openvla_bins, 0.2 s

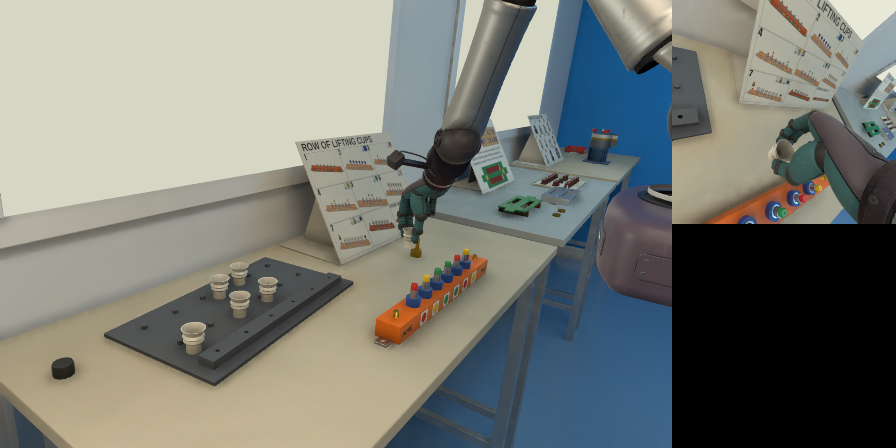R 157 20 1008, -6 95 30, -24 -30 92, 22, tips 16 29 124, 24 66 125, 6 66 125, -10 42 56, -22 41 51. Base. Camera 418, 6 -95 -29

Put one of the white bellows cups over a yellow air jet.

166 122 136 128 128 128 19 128 129 128 128 128 128 128 128 128 128 128 128 128 128 128 128 128 128
